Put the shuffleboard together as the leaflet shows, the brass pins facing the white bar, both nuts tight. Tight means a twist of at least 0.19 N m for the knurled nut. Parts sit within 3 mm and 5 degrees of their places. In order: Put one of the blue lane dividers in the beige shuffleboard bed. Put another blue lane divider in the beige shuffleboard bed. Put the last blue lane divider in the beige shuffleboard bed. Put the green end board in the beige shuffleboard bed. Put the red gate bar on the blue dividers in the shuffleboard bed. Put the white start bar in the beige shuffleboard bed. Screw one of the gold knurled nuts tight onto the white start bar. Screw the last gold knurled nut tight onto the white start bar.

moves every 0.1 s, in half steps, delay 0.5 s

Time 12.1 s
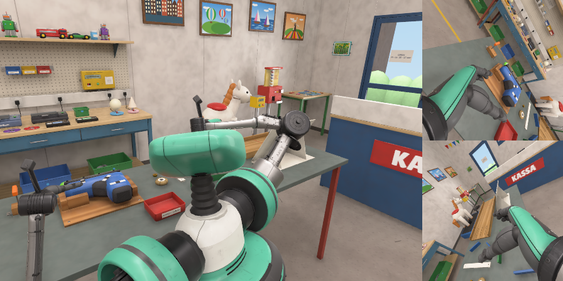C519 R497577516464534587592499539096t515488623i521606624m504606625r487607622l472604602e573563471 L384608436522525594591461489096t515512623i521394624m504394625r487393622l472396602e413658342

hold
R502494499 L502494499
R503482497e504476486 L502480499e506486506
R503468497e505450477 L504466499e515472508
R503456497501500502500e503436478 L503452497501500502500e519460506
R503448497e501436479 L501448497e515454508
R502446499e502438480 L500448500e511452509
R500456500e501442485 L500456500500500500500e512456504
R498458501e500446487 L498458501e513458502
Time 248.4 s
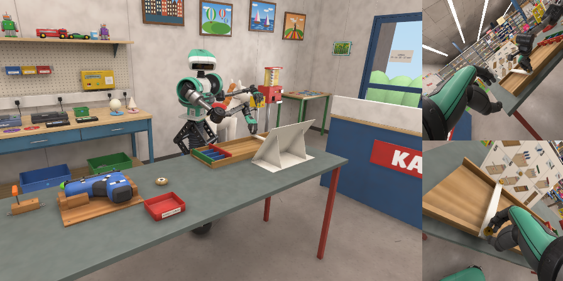C519 R583657750499600498549499413014t512532623i523564625m505558623r490543556l478542551e513612711 L605612833510582444486557581050t515486624i524421625m506421625r490460566l479461559e523609902

R507502502500514500500t508525490m501495499
hold
hold
R502500499500500500500
Rt507526490i498485495
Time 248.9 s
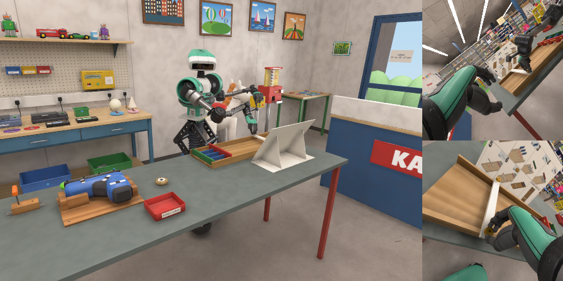C519 R583657750498600498542499409015t518532623i523564625m505559623r490543556l478542551e515613714 L605612833510582444486557581050t515486624i524421625m506421625r490460566l479461559e523609902

hold
hold
R500500500
hold
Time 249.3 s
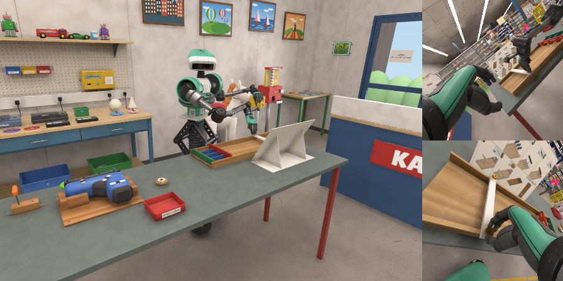C519 R584657751498600498534499406016t517531624i523564625m506560624r490543556l478542551e515613716 L605612833510582444486557581050t515486624i524421625m506421625r490460566l479461559e523609902

hold
hold
R500500500
Rt505525490
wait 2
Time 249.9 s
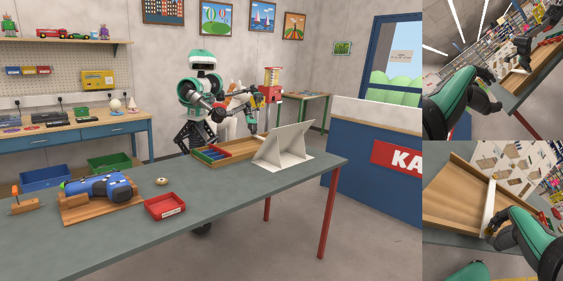C519 R583656751498600498534499406016t518531624i523564625m506560624r490543556l478542551e515613716 L605613833510582444486557581050t515486624i524421625m506421625r490460566l479461559e523609902

hold
R502500499t503514495i499491497m500497499
R506500500t500501500i500499500m500499500
R506502500502502499500t500499500i500501500m500501500
R506502500t501499500i500502500m500502500
Rt501499500i500503500m500502500
R503500501t502499500i500503500m500503500
Rt501493499i500508500m500510500r500499502l500499501
Rt500490500i500508501m500513501r500498506l501498505
Rt499492500i500505500m500509501r500499505l500498504
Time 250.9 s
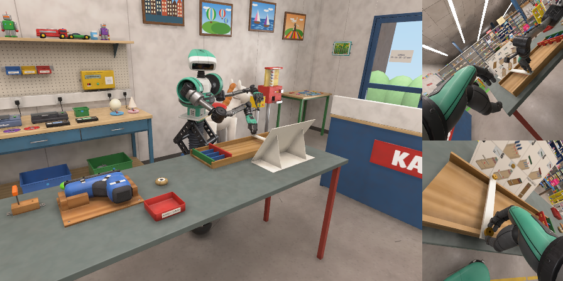C519 R584656750498600498534499406019t516529624i523564625m506561624r490543556l478542551e515613716 L605613833510582444486557581050t515486624i524420625m506421625r490460566l479461559e523609902

Rt499497501r500499503l501498506
R500498500t499500500r500500502l500499504
Rt499501500r500500502l501500504
R500496500r500500502l500500502
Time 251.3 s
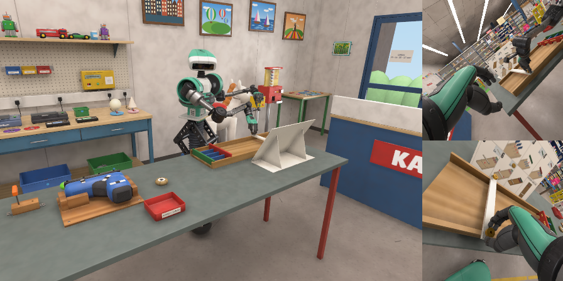C519 R584657751498600499533499406026t517526624i523569625m506565624r490543556l478542551e516613716 L605613833510582444486557581050t515486624i524421625m506421625r490460566l479461559e523609902

Rr500500502l500500502
Rr500500502l500500501
Rr500500502
hold
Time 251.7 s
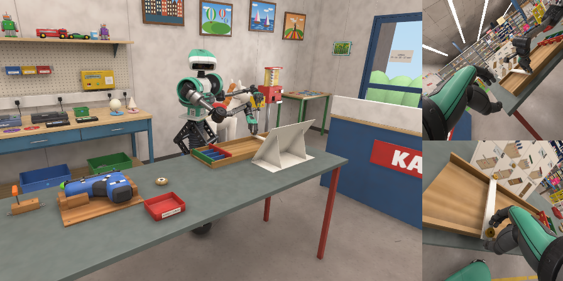C519 R584657751498600499533499406040t516519624i523574625m506575625r490541561l479539557e516613716 L605613833510582444486557581050t515486624i524421625m506421625r490460566l479461559e523609902

Rt500502500r500499501
R498500501t500508499i500497500m500496499r500499500l500500499
R496500501501482497500t500502500i501500500m500499500r500499501l501500500
R498498501501446497500t500509498i500496499m500495499r500500499l500500499
R499498498500418500500t500497501i500500501m500500501r500500501l500500501
R499498498500408500500i500500501e465478419
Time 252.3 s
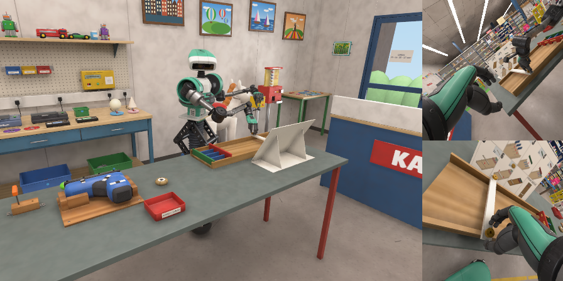C519 R584656751498600499533499406039t515520624i523574625m506575625r490541565l478539560e516613716 L605613833510582444486557581050t515486624i524421625m506421625r490460566l479461559e523609902

R498498501502406499500i500502501
R498498501502406499500
R500498500502408499500e458470436
R500498500502408499500
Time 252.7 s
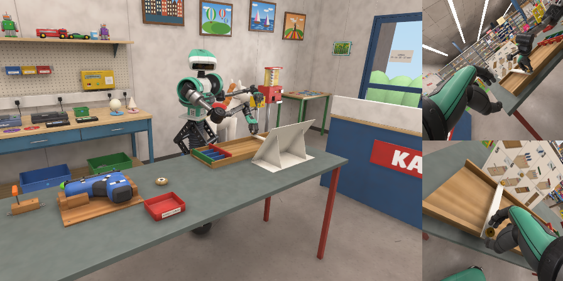C519 R584656751499600499557500418030t515526623i524571625m506571625r490540565l479539559e513613711 L605613833510582444486557581050t515486624i524421625m506421625r490460566l479461559e523609902

R499496498502424499500
R499498498502460499500
R502498499
R502498499502500499500
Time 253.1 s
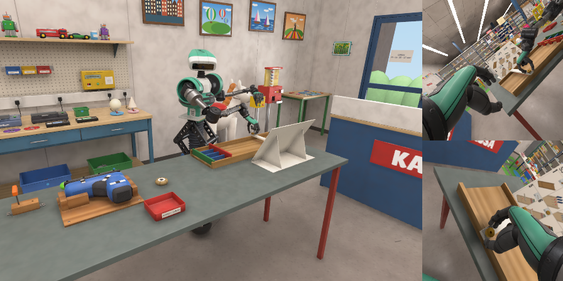C519 R584656751499600498594501466036t515522625i524572626m506572626r490540566l478539560e505608695 L605613833510582444486557581050t515486624i524421625m506421625r490460566l479461559e523609902

hold
R500502500t500503500i500498500m500499500
R500504500t500510498i500494499m500496499r500500499l501500498
R501504502498500501500t500506500i500494500m500495500r499500500l501500500
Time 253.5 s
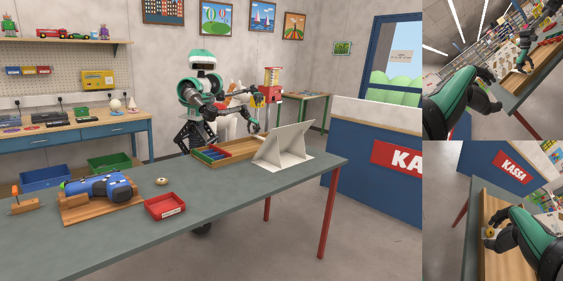C519 R584656751499600498598502517036t515522625i523573626m506572626r490540566l478539560e500603687 L605613833510582444486557581050t515486624i524420625m506421625r490460566l479461559e523609902

Rt500505500i500494500m500495500
R500500500t500497500i500495500m500496500
Rt500497500i500494500m500495500
Ri500494500m500495500r501500500
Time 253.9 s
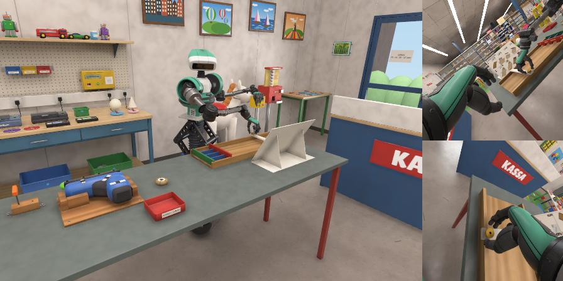C519 R584656751499600499599501517034t515523625i523572626m506572626r490540566l478539560e500603687 L605613833510582444486557581050t515486624i524421625m506421625r490460566l479461559e523609902

Rt500499500i500495500m500495500
Rt500501500i500498500m500499500
Rt501510498i499495498m500496498r500500499l500500499
Rt502520495i498491496m500492496r500500497l500500497
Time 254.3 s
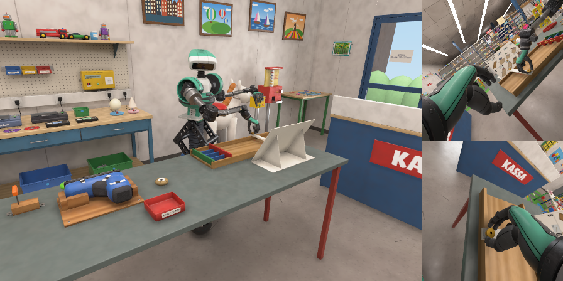C519 R584657751499600498599502517023t515527624i523564626m506566625r490540566l479539560e500603688 L605613833510582444486557581050t515486624i524421625m506421625r490460566l479461559e523609902

Rt503528490i498486494m500487494
R499498498500508500500t502525491r500500497l501500497
R500498500500526500500t502525491i498485495m499486494r500500497l501501497
R500498500500542500500t501525491
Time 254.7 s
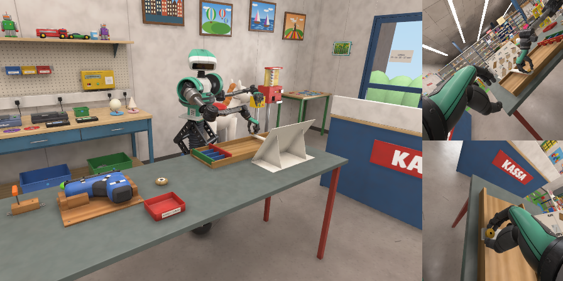C519 R585657751499600498599502517021t515525624i524561626m506563626r491540566l479539560e500603688 L605613833510582444486557581050t515486624i524421625m506421625r490460566l479461559e523609902

R498498501500546500500r500500497l500500498e517510520
R497500499500538500500r500500497l500500498
Rt506525491i497488495m499484493l500500498
R497500497498506501500t508525491r499501497l500501498
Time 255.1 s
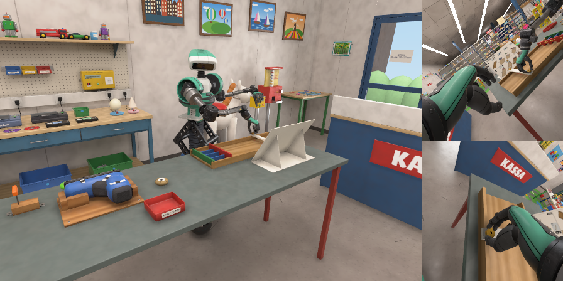C519 R584657751499600498599502512016t516530624i524560625m507562625r491540563l479539557e500604688 L605613833510582444486557581050t515486624i524421625m506421625r490460566l479461559e523609902

hold
Rt509525491i497489496l500501498
R496500495501506502500
R498500492501522502500t509526490r500501499l500501499
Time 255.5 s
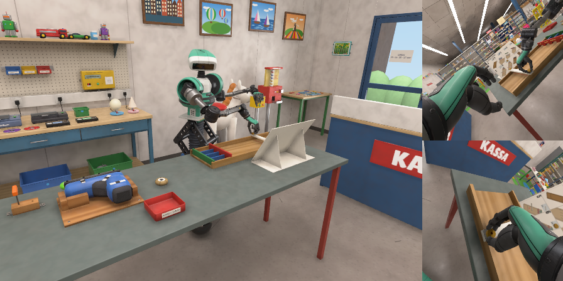C519 R585657751499600499599501485015t511530623i524557625m506563625r491540560l479540554e503606692 L605613833510582444486557581050t515486624i524420625m506421625r490460566l479461559e523609902

R498500492500542500500
R496502493498560501500
R496502493498558501500t510525491i497489495m499483492r500502499
R498500492498534501500
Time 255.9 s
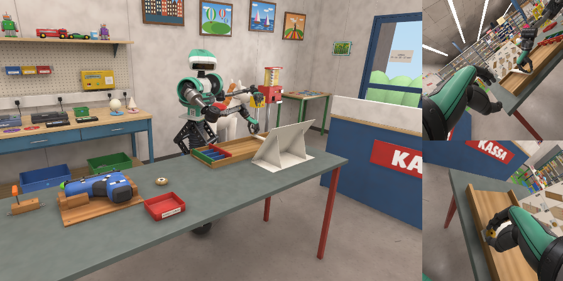C519 R585657752499600498598501482015t512530624i524557625m506563626r490541557l479541552e504606692 L605613833510582444486557581050t515486624i524421625m506421625r490460566l479461559e523609902

hold
R496500493t514525491
hold
R499498496500500500500
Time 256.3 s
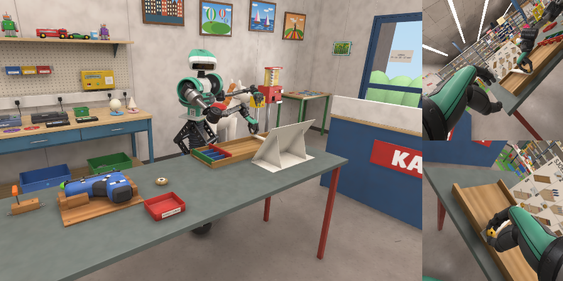C519 R585657751499600499587500451014t510531623i525557625m506563626r490541556l478542551e506609697 L605613833510582444486557581050t515486624i524421625m506421625r490460566l479461559e523609902

Rt516525491i496488495
hold
hold
Rt511517495i498492497m500488495
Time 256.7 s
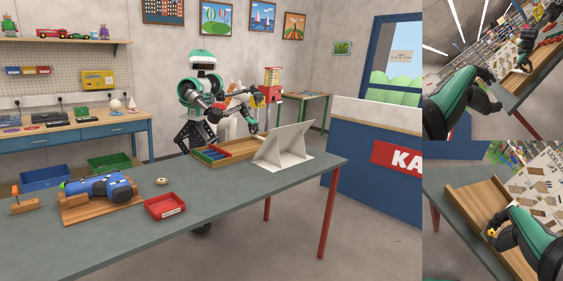C519 R585657751500600499583500444014t510531623i525557625m505563626r490543556l478542551e508610701 L605613833510582444486557581050t515486624i524421625m506421625r490460566l479461559e523609902

R495500491499502503500t492501499i500499499m500497499
R491500490499502503500t487487504i501503501m500502501
R491500490499502503500t488486503i501504500m500503500
Rt489488503i501504501m500503500
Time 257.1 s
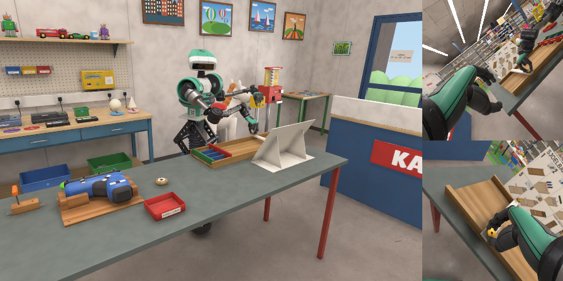C519 R585657752500600499583500445015t510531623i524557625m505563626r490543556l478542551e508610701 L605613833510582444486557581050t515486624i524421625m506421625r490460566l479461559e523609902

Rt491490501i500503500m500503499
Rt492491500i500509500m500506500r500499502l500499501
Rt496488500i500514500m501509500r500497503l500499503
Rt499491501i499515500m501507500r500498506l500499503
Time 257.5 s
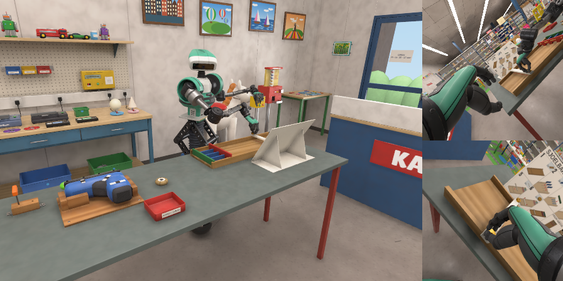C519 R585656752500600499583500444005t524539621i524557624m505563626r490543556l478542551e508610701 L606613833510582444486557581050t515486624i524421625m506421625r490460566l479461559e523609902

Rt503496501i499507500r500499504l501498506
Rt503501501i499500500r500500503
Rm501500500r500500502l500500503
Rt501502500r500500502l500500502
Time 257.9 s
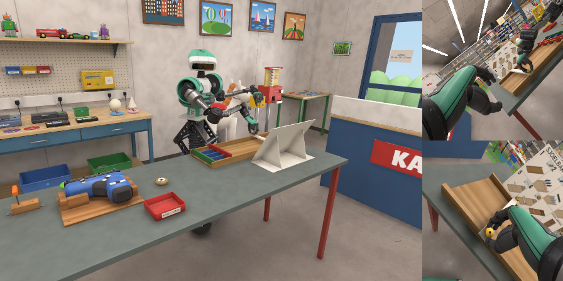C519 R584657750499600499582500443027t512524623i525565625m505569626r490542557l478541551e508610700 L605613833510582444486557581050t515486624i524421625m506421625r490460566l479461559e523609902

R500498500r500500502
Rr500500502
Rt501500500r500500502l501500501
R500498500r500500502
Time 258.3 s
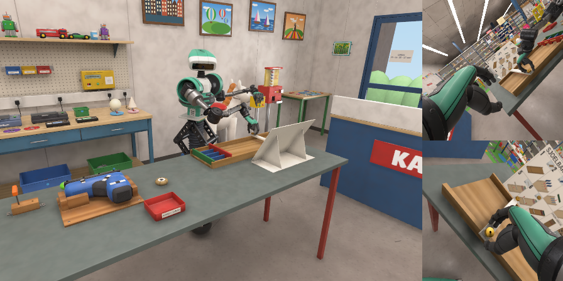C519 R584657750498600498582500443042t514518625i524576625m506574626r490541561l479539557e508610700 L605613833510582444486557581050t515486624i524421625m506421625r490460566l479461559e523609902

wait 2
R500484500t500496500i500503500m500503500
R498466501t500491500i500509500m500509500
R494448494500498500500t500486500i500514500m500514500
R487440481501494497500t500486500i500514500m500513500
R472442459504486492500
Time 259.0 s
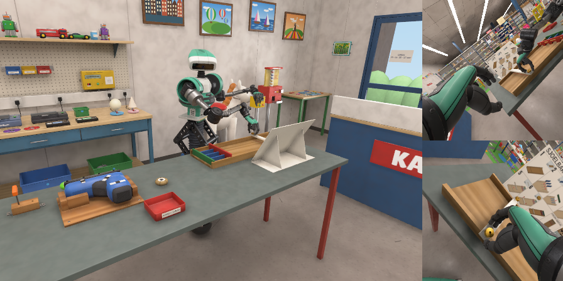C519 R584656750498600498582500443039t515520625i524574625m507574626r490540566l479539559e508610701 L605613833510582444486557581050t515486624i524421625m506421625r490460566l479461559e523609902

R456446437505478490500e431476417
R449458426506474487500e405472409
R449468426506474485500e393472417
R455476435506476487500
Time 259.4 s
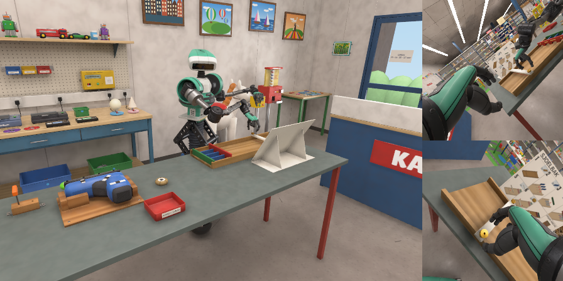C519 R584650750499600498583500444055t515512625i524582626m507582626r490540566l479539559e509608699 L605613833510582444486557581050t515486624i524421625m506421625r490460566l479461559e523609902

R464482449505480490500
R476488464502484493500
R484492476501490496500
R492496488501496497500
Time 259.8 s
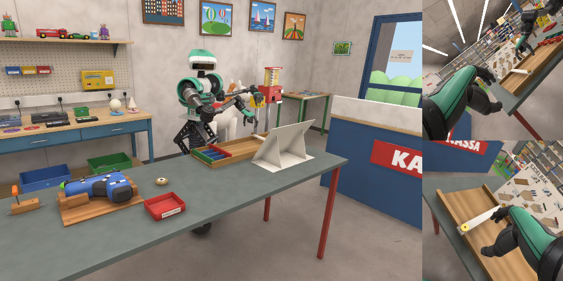C519 R575638736507600503591495458073t515503625i524591625m507590626r490540566l479539559e495603684 L605613833510582444486557581050t515486624i524421625m506421625r490460566l479461559e523609902

hold
hold
R501500497500500500500
hold
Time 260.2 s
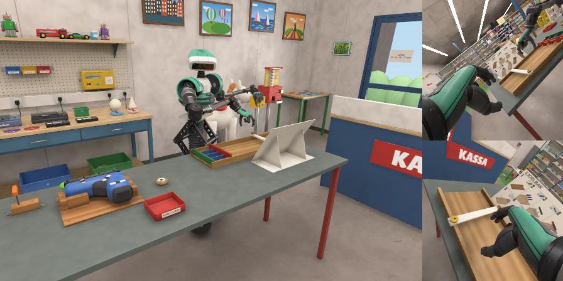C519 R568634727513599507595489470073t515503625i524591625m507590626r490540566l479539559e476598673 L605613833510582444486557581050t515486624i524421625m506421625r490460566l479461559e523609902

hold
R498500501
hold
hold
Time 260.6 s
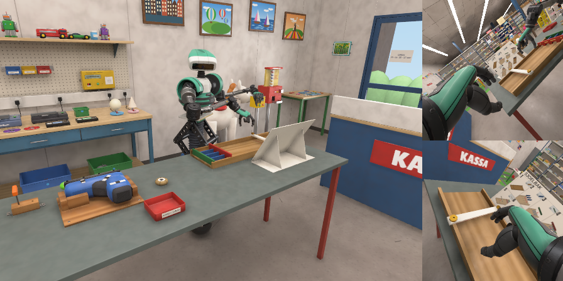C519 R567634725514599508595488472073t515503625i524591625m507590626r490540566l479539559e473597672 L605613833510582444486557581050t515486624i524421625m506421625r490460566l479461559e523609902

hold
hold
hold
hold
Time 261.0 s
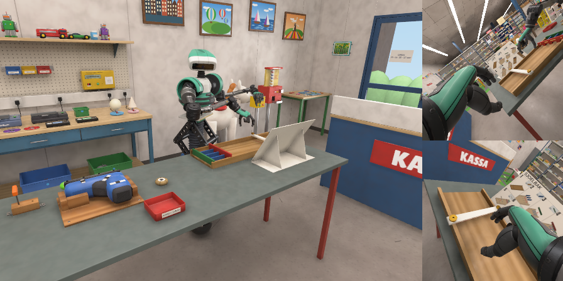C519 R567634725514599508595488472073t515503625i524591625m507590626r490540566l479539559e472597672 L605613833510582444486557581050t515486624i524421625m506421625r490460566l479461559e523609902

hold
hold
hold
hold
